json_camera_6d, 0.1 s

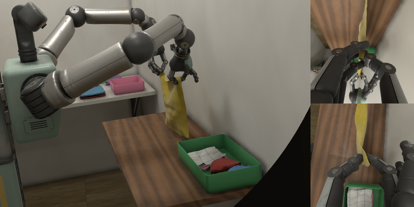R 93 -93 1759, -7 63 77, 90 -29 32, 0, tips 0 -6 146, 23 78 145, 0 8 148, -23 78 145. L 22 -149 1965, 23 95 -21, 95 -17 26, 0, tips 0 4 146, 23 4 145, 0 -12 148, -23 2 145. Base. Camera 686, -9 -96 -27
{"right": {"position": [0.093, -0.093, 1.759], "rotation": [-0.423, -0.720, 0.551, 0.903, -0.286, 0.319], "gripper": 0.000, "thumb": [0.000, -0.006, 0.146], "index": [0.023, 0.078, 0.145], "middle": [0.000, 0.008, 0.148], "ring": [-0.023, 0.078, 0.145]}, "left": {"position": [0.022, -0.149, 1.965], "rotation": [-0.212, 0.258, 0.943, 0.951, -0.168, 0.260], "gripper": 0.000, "thumb": [0.000, 0.004, 0.146], "index": [0.023, 0.004, 0.145], "middle": [0.000, -0.012, 0.148], "ring": [-0.023, 0.002, 0.145]}, "base": [0.000, 0.000, 0.000]}

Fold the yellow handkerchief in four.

{"right": {"position": [0.099, -0.090, 1.766], "rotation": [-0.440, -0.709, 0.551, 0.895, -0.296, 0.334], "gripper": 0.000, "thumb": [0.000, 0.004, 0.140], "index": [0.023, 0.078, 0.145], "middle": [0.000, -0.008, 0.140], "ring": [-0.023, 0.078, 0.145]}, "left": {"position": [0.029, -0.146, 1.974], "rotation": [-0.212, 0.260, 0.942, 0.950, -0.169, 0.261], "gripper": 0.001, "thumb": [0.000, -0.006, 0.141], "index": [0.023, 0.004, 0.145], "middle": [0.000, -0.002, 0.145], "ring": [-0.023, 0.002, 0.145]}, "base": [0.000, 0.000, 0.000]}
